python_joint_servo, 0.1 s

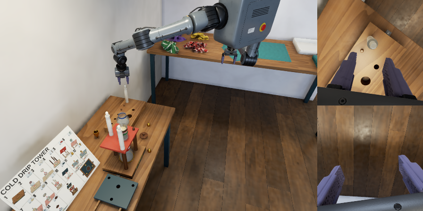R joints -6 -11 38 107 -38 -97 35, 330 -380 910, 0 0 -100, 58 82 0, 94. L joints 53 72 -78 72 -54 3 -118, 455 574 969, 18 -9 -98, -43 -90 0, 46. Torso joints 606. Base. Camera -756 1049 1763, 66 -42 -62, -54 -84 -1
right.servo_j([-0.104, -0.188, 0.657, 1.868, -0.669, -1.701, 0.604])
right.gripper.move(0.094)
left.servo_j([0.931, 1.262, -1.368, 1.249, -0.948, 0.050, -2.058])
left.gripper.move(0.046)
torso.move(0.606)
base.move(0.000, 0.000, 0.000)

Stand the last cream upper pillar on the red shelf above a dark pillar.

right.servo_j([-0.105, -0.188, 0.658, 1.867, -0.669, -1.700, 0.604])
left.servo_j([0.945, 1.232, -1.385, 1.229, -0.934, 0.048, -2.056])
